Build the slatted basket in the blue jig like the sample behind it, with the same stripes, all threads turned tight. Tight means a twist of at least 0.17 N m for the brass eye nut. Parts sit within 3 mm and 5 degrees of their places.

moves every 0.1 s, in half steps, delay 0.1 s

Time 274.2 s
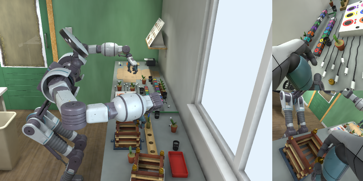C525 R509704553499600501446499584008t525537633i526576635m509556578e430643482 L498711808500600499426501567014t524466633i526417635m509446593e371655816

hold
Rt500504499i501495498
Rt500503499i501497498m500499501
Rm500499502
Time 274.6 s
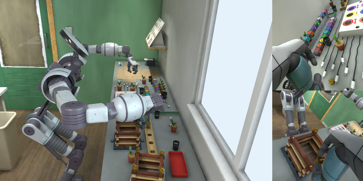C525 R509704553499600500446499584009t524537633i527576635m509556578e430643482 L498711808500600499426501567014t524466633i526417635m509446593e371656816

R501502498m500499503
Ri500496499
hold
R500500500500502500500
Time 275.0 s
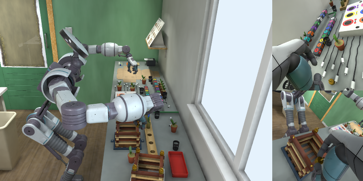C525 R509704553499600500446499584008t524537633i526576635m509555581e430643482 L498711808500600499426501567014t524466633i526417635m509446593e371656816

hold
hold
R498516499501500498500
R498530496502500497500
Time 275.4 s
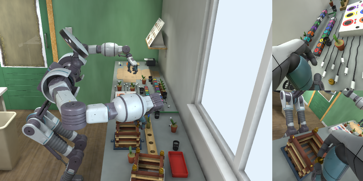C525 R509704553499600500447499585008t524537633i526576636m509555582e430643482 L498711808500600499426501567014t524466633i526417635m509446593e371656816

R498536496502500497500
R498534499
R500530500
R500520500
